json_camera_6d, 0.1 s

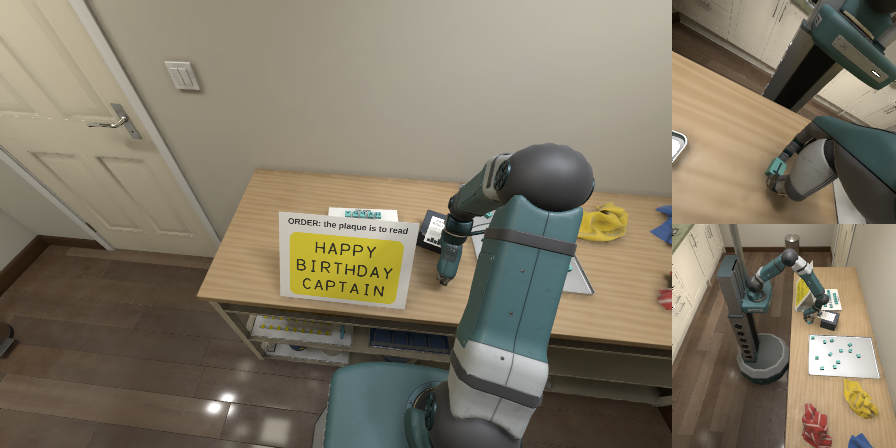R 328 157 813, 15 53 84, -43 80 -43, 11, tips 15 28 124, 15 64 125, 7 45 62. Base. Camera 747, 0 -64 -77
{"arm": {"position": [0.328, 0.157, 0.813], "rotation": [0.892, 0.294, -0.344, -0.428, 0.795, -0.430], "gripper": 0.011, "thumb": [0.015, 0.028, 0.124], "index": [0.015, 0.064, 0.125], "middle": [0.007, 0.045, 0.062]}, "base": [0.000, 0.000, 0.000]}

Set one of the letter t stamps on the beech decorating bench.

{"arm": {"position": [0.328, 0.157, 0.813], "rotation": [0.891, 0.297, -0.344, -0.430, 0.795, -0.428], "gripper": 0.015, "thumb": [0.015, 0.025, 0.124], "index": [0.015, 0.068, 0.125], "middle": [0.007, 0.045, 0.063]}, "base": [0.000, 0.000, 0.000]}
